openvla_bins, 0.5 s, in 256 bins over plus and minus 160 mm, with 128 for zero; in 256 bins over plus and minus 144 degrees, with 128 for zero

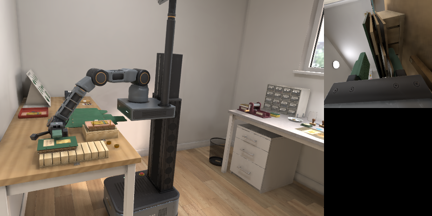R -478 149 965, 44 34 -83, -12 94 32, 43. Base. Camera 460, 8 -97 -23

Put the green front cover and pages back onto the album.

128 128 128 128 128 128 42 128 128 128
